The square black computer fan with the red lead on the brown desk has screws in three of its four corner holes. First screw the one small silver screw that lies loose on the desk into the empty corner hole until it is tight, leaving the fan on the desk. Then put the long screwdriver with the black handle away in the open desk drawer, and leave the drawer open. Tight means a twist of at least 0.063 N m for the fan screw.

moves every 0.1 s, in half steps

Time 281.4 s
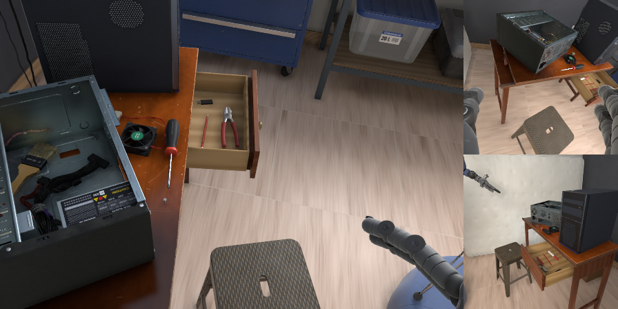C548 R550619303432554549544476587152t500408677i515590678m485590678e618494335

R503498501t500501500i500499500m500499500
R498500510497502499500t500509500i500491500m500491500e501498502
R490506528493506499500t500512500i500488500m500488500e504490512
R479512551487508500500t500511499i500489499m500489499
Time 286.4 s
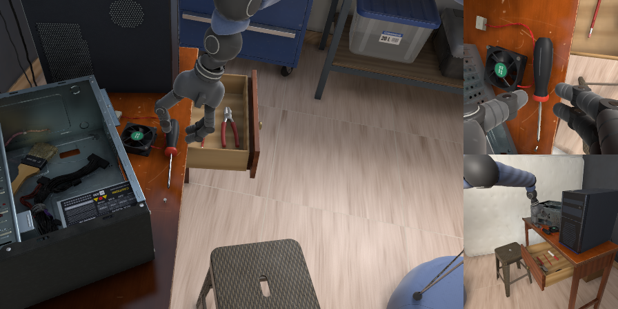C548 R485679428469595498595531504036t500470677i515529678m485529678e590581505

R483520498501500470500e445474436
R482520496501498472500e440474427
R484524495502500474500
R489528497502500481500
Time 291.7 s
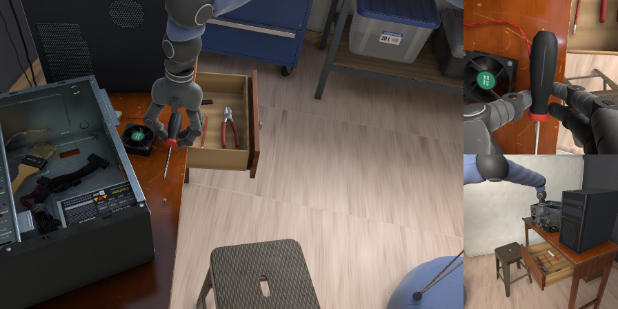C548 R481683428491600500599509495020t500478676i515521678m485521678e576576489

R503466519502532499500
R500480522502534499500
R499492525500536500500
R500496527500538500500e500500500
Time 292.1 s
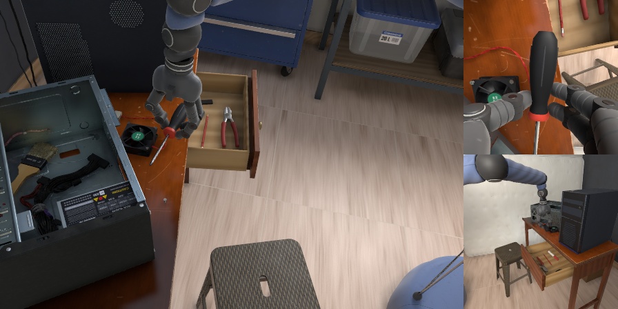C548 R481680434492600502595509468020t500478676i515521678m485521678e578576490

R500496527502538499500
R499494525503536501500
R499496525501536502500
R500496527500536500500
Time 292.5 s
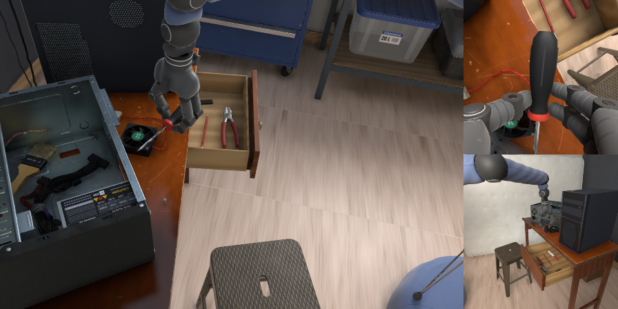C548 R480680440492600505582509443020t500478676i515521678m485521678e578577491

R501496529502536499500
R500498527502538499500
R498498526500538500500
R499498528500536500500
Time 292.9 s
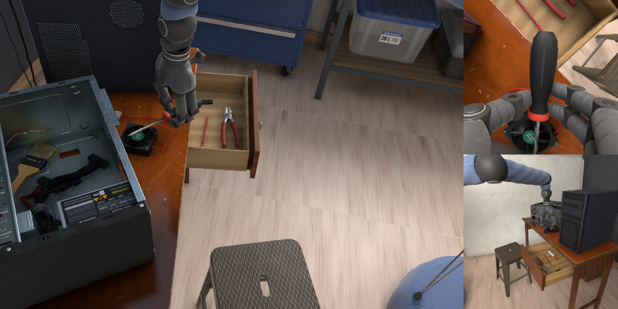C548 R480680446494600507563509423020t500478676i515521678m485521678e578578491

R500496527501536502500e499498498
R500496527501538502500
R500494527500538500500
R500498527502536499500
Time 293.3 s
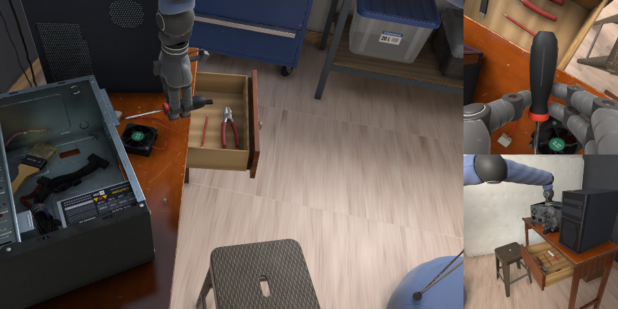C548 R479680451496600508542509410020t500478676i515521678m485521678e579578492

R498498526502536499500
R499498525500536500500
R500502527500536500500
R500508527500534500500
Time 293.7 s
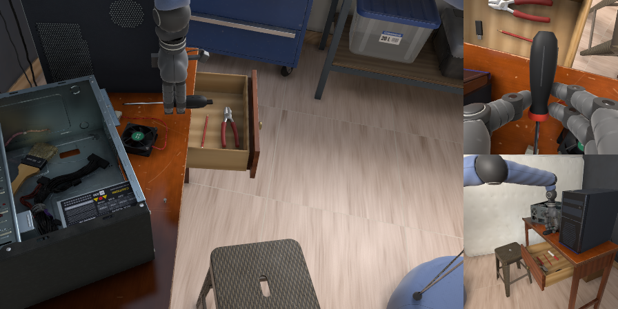C548 R479682458499600509512509401020t500478676i515521678m485521678e578579492

R499520521501528502500
R500530513501520502500
R501534506500510500500e488506486
R503532501
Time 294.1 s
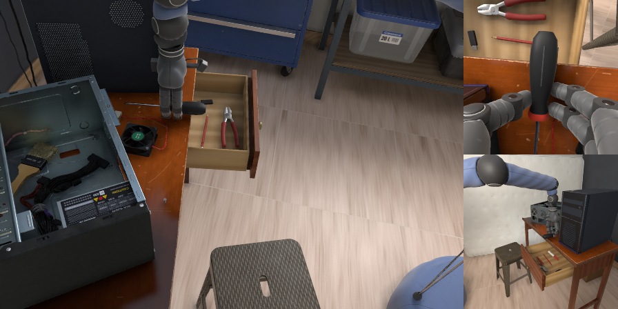C548 R478689460500600509500509400020t500478676i515521678m485521678e578581491

R503516501
R504502500
hold
hold
R502496499t500515495i500488496m500488496
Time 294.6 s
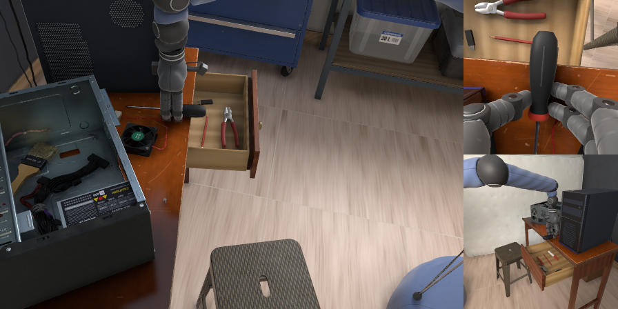C548 R478691460500600509500509400020t500478676i515521678m485521678e578581491

Rt500505499i500496499m500496499
Rt500499500i500501500m500501500
Rt500498500i500502500m500502500
Rt500497500i500503500m500503500
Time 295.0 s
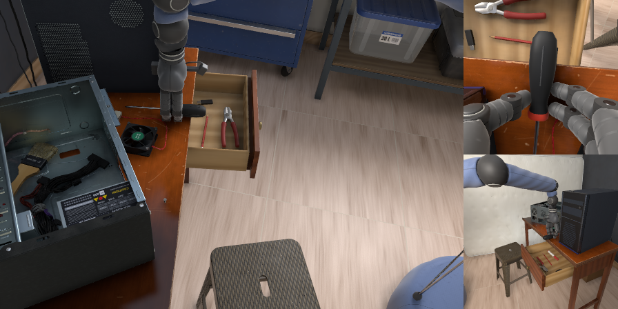C548 R478691460500600509500509400025t500476677i515523678m485522678e578581491

Rt500497500i500504500m500504500
Rt500495500i500505500m500506500
Ri500505500
Ri500504500m500505500
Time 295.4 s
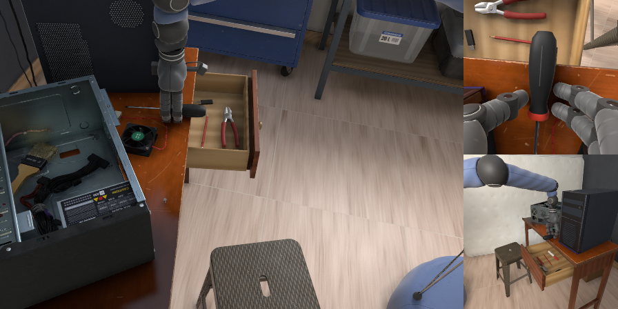C548 R478691460500600509500509400033t500472677i515527678m485527678e577581491

Ri500503500
Rt500496500i500506500m500506500
R507486496502496504500t500493500i500510500m500510500
R512472494505490509500i500510500m500510500
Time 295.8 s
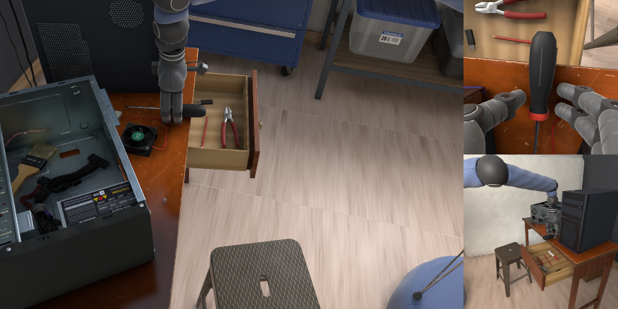C548 R479690460499600509501509400044t500467677i515533678m485534678e578581492

R520456490506482515500i500504500m500504500
R528450488506476517500i500499500m500499500
R533458490509472518500m500497500
R537470490510472520500i500498500
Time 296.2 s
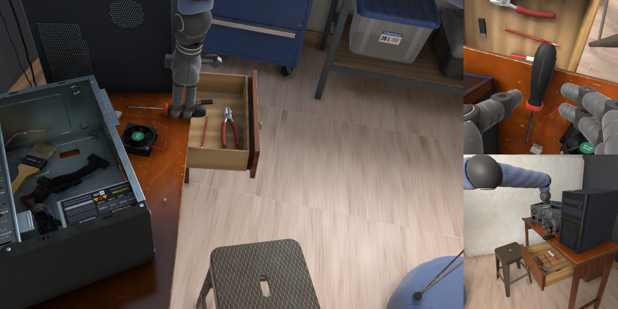C548 R483681458485598513516516403051t500463677i515537678m485537678e587583503

R544482493513474520500
R547492496513474520500
R549496495512474523500
R550500497512474523500
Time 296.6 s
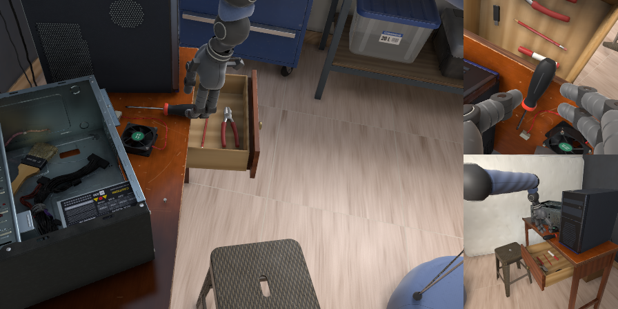C548 R492679457466592518532529410050t500463677i515536678m485536678e600592515

R551500498513474520500
R548500498513474520500
R547500496514474522500
R544502498514474522500e572530539
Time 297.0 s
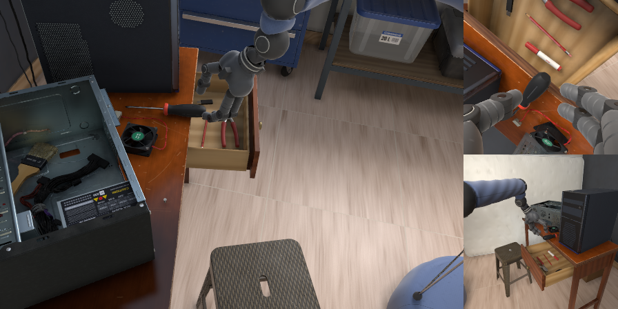C548 R502680456448583518543544421050t500463677i515536678m485536678e614602524

R536502500515474521500
R528506501517474520500
R520506503519476519500
R513510504519476519500
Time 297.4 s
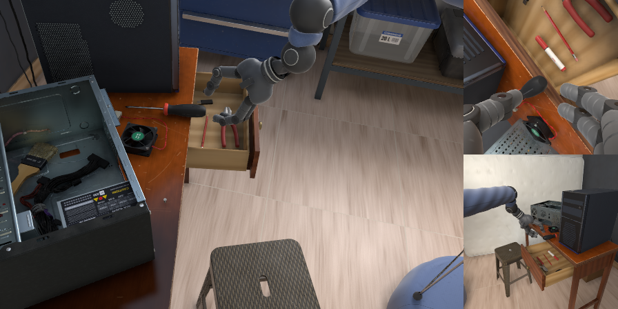C548 R507681457433572518548560437050t500463677i515536678m485536678e627606531

R509510504519476519500
R507512505521476519500e575530529
R503510505521476519500e574524525
R500512504521476519500e568516523
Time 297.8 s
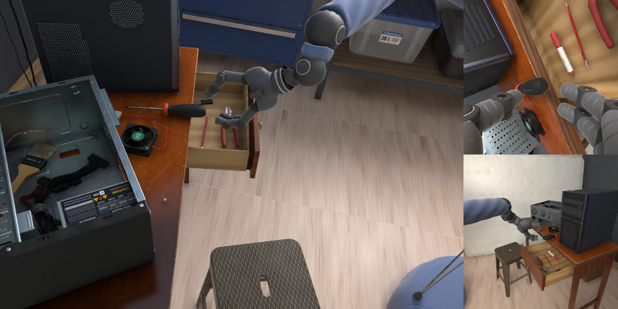C548 R508684458422560516549575456050t500463677i515536678m485536678e641611536

R499512507521476519500e559504519
R496512506519476519500e546498515
R496512509521476519500
R496512509522476520500e505474504
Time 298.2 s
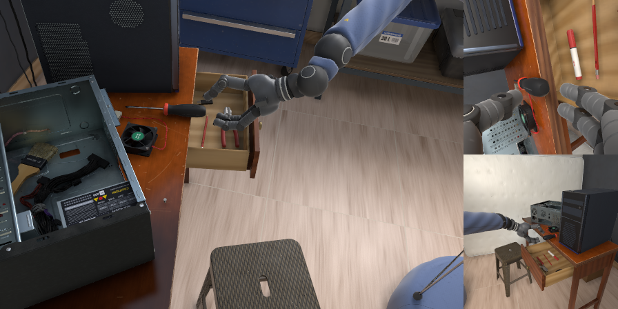C548 R507687459413548511545586477050t500463677i515536678m485536678e649610539

R496512509522478520500e484458499
R495512507521480519500e470454493
R496510505516484514500e461462491
R497506504510488511500e471474492
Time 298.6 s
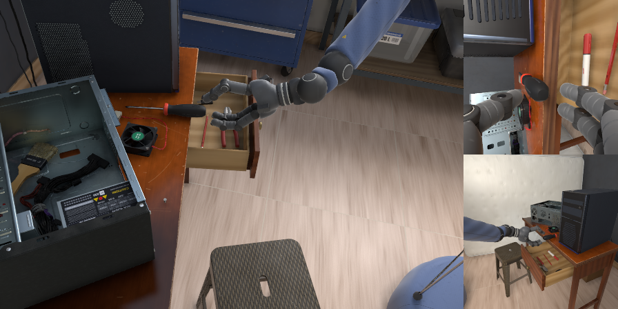C548 R506689461408538505538592495050t500463677i515536678m485536678e645602539

R500500500505492506500
hold
hold
hold
hold
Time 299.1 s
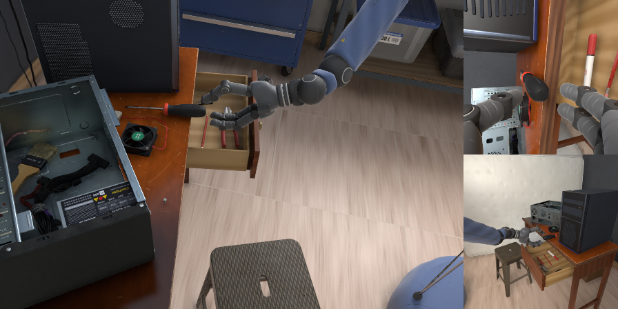C548 R506690461406535502535594500050t500463677i515536678m485536678e643600538

hold
R499498498
hold
hold
hold
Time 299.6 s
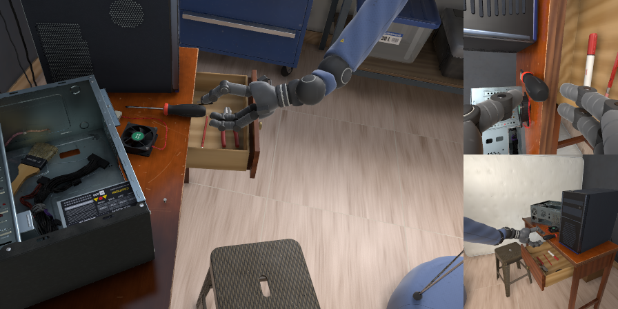C548 R505690461406535502535594500050t500463677i515536678m485536678e643600538

R488496502e477486494
R472498503e461474486
R464498500e456476484
R462496501t500505500i500496500m500496500e460484487
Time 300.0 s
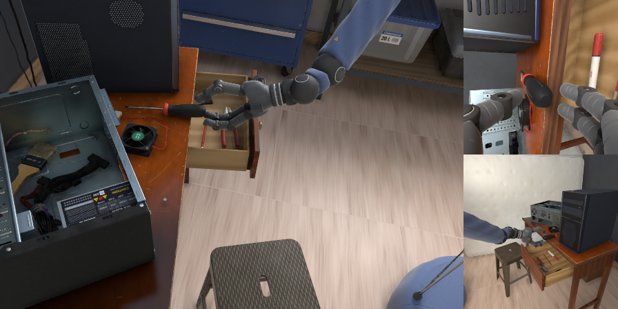C548 R500690461406535502535594500050t500463677i515536678m485536678e637596536

R463492503501498502500i500495500m500495500e469490489
R468486503t500506500i500495500m500495500e487500493
R479468502500498500500t500505500i500495500m500501500
R491454500500496500500t500501500i500499500m500499500
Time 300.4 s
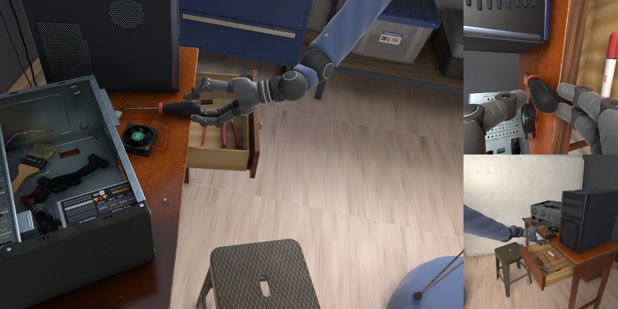C548 R493689462406534501534594500040t500469677i515531678m485532678e635595535

R496442500498494501500t500508497i500493498m500493498
R496448500500494500500t500518494i500486496m500484496
R496456500500496500500t500526489i500479493m500477493e522502509
R496464502500496500500t500518492i500485495m500485495
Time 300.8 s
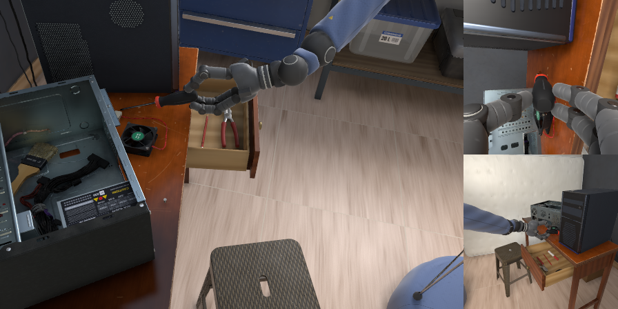C548 R492679462406534497534594502025t500478674i515525677m485526677e641594538

R498476501t500514495i500487497m500486497
Rt500508498i500492498m500491498
R502494499t500502500i500496500m500496500
Rt500504499m500496499
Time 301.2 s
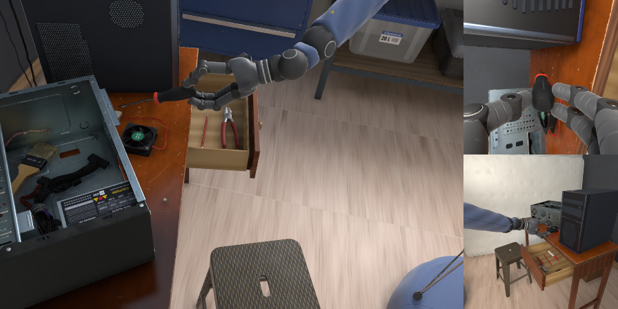C548 R491675462406535496534594502025t500477675i515525677m485525677e643594538

Rt500515494i500488496m500488496
Rt500527487i500479492m500478492
Rt500530485i500476491m500476491
Rt500530486i500475491m500475491
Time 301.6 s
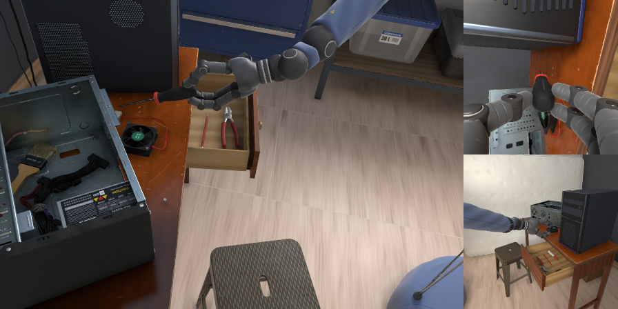C548 R491675462406534496534594502023t500479674i515524677m485525677e643594538

hold
hold
R502492499m500474490
R502482499e497488499
R503466501e497472499
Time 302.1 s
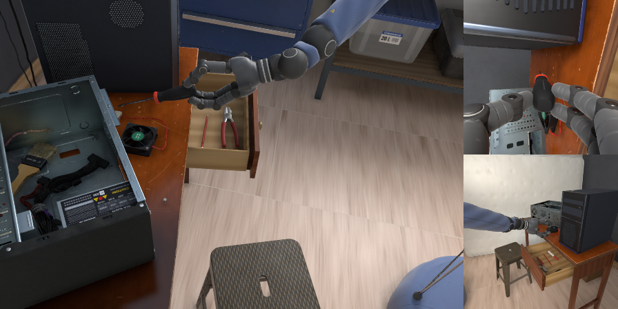C548 R491674462406535496534594502023t500479674i515524677m485525677e643593538

R504452500e497458499
R504444498e498454501
R502442499e500454500
R502446499e497456499
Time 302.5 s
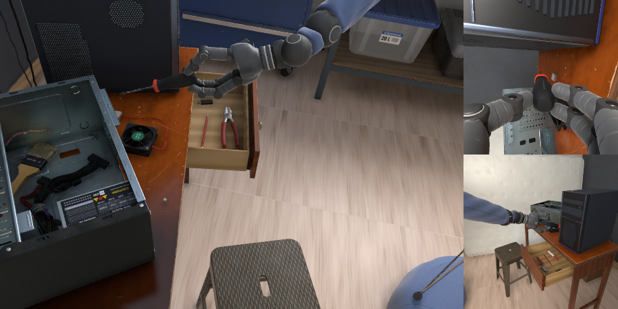C548 R491663462406535496534594502023t500479674i515524677m485525677e644584539

R502450499e497456499
R502454499e495456498
R502452499e496456497
R502450499e497456499
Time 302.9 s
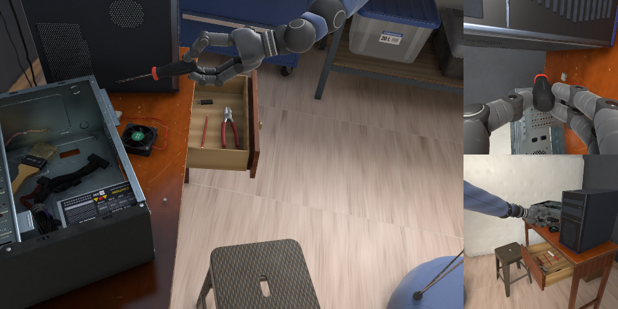C548 R491653462406535496534594502023t500479674i515524677m485525677e644574539

R502456499e495458498
R504472498e489464497
hold
hold
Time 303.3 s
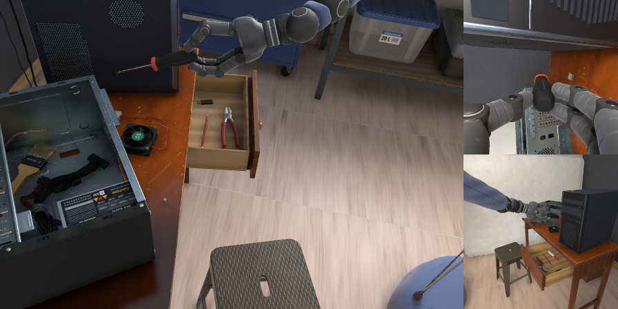C548 R491647462406534496534594502023t500479674i515524677m485525677e643566538

hold
R503492501
hold
R503494496
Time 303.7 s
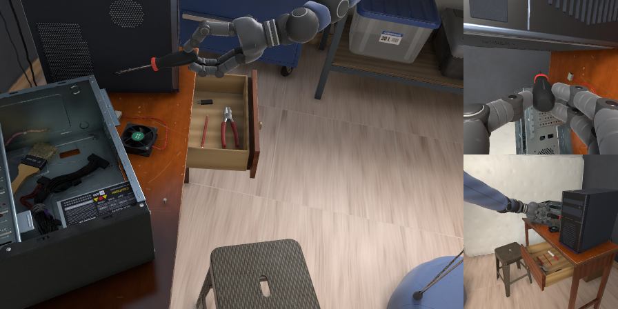C548 R491648462406534496534594502023t500479674i515524677m485525677e643567538

R498490488504500494500
R494482476506498486500
R491476462509498478500e467482488
R489472452510498472500e445474481
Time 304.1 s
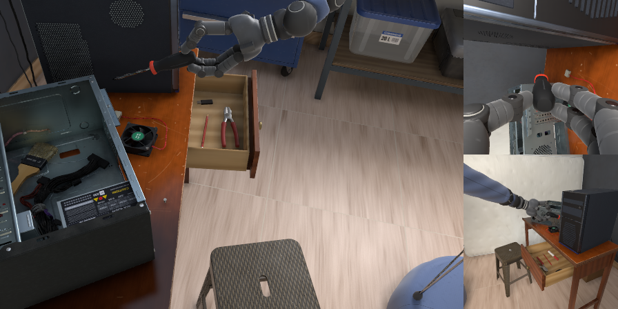C548 R489645457410543496543590506023t500479674i515524677m485525677e640565537

R483472446511498469500e430486473
R481474449511498469500
R476470449513498469500
R472472449513496464500
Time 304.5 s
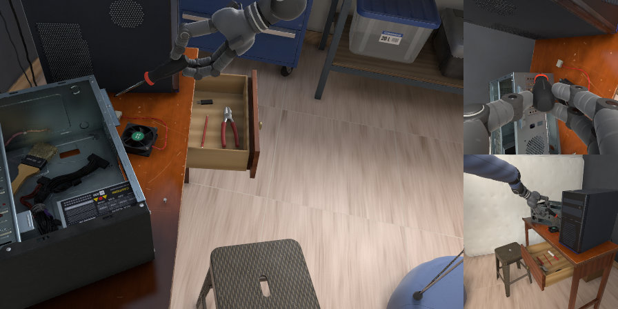C548 R486642448420560498559580513023t500479674i515524677m485525677e624564530

R465472446512496462500
R462474448512496462500
R460476449511494465500
R456480450511494465500
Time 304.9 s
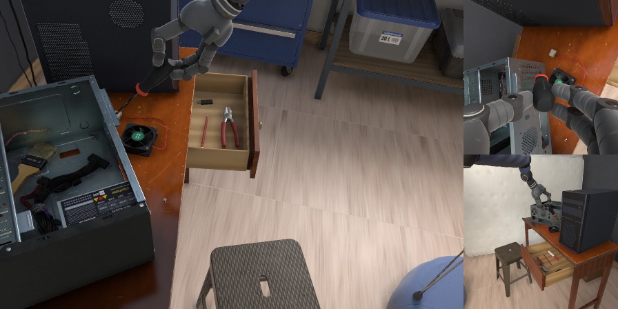C548 R477637436441581501579557523023t500479674i515524677m485525677e601566515

R456484450511494465500e388496396
R457488452509494466500e396490394
R465490457509494473500e417482405
R475494470506496481500e444478430
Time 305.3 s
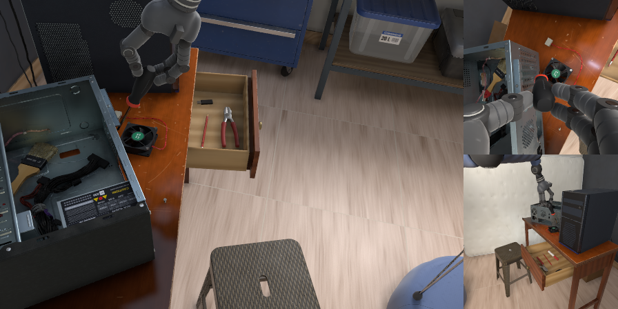C548 R468636427462592504589535530023t500479674i515524677m485525677e580563495

R487492484504498491500e467484458
R497492495503500496500e485494480
Re493498490
hold
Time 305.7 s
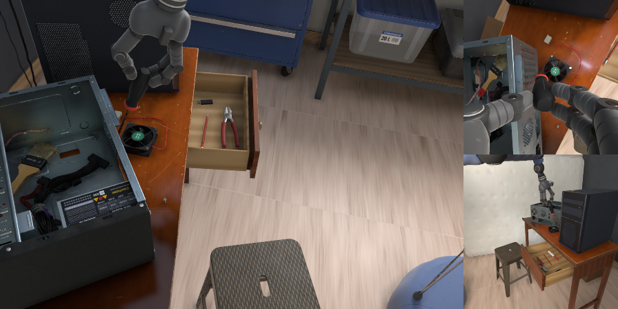C548 R467636425467594506590530532023t500479674i515524677m485525677e576561490

hold
R504494498
hold
hold
